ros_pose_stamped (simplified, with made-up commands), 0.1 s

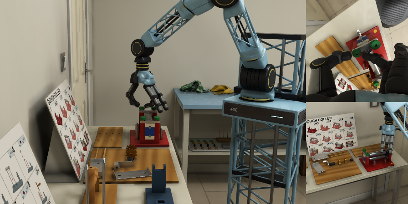R 413 -416 992, 0 1 -100, -17 99 1, 27, tips 0 -26 158, 30 111 168, 0 24 160, -30 111 168. Base. Camera 1805 712 1404, -78 -59 -21, -61 79 2
pose: {position: {x: 0.4126, y: -0.4156, z: 0.9919}, orientation: {x: -0.083, y: 0.997, z: 0.003, w: 0.002}}
gripper: {position: 0.0274}
thumb: {thumb_x: 0.0000, thumb_y: -0.0265, thumb_z: 0.1584}
index: {index_x: 0.0303, index_y: 0.1109, index_z: 0.1678}
middle: {middle_x: 0.0000, middle_y: 0.0243, middle_z: 0.1604}
ring: {ring_x: -0.0303, ring_y: 0.1110, ring_z: 0.1675}
base: {forward: 0.0000, left: 0.0000, turn_left: 0.000}

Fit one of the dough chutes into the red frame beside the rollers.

gripper: {position: 0.0280}
thumb: {thumb_x: 0.0000, thumb_y: -0.0267, thumb_z: 0.1576}
index: {index_x: 0.0303, index_y: 0.1230, index_z: 0.1579}
middle: {middle_x: 0.0000, middle_y: 0.0245, middle_z: 0.1599}
ring: {ring_x: -0.0303, ring_y: 0.1226, ring_z: 0.1587}
base: {forward: 0.0000, left: -0.0001, turn_left: 0.000}
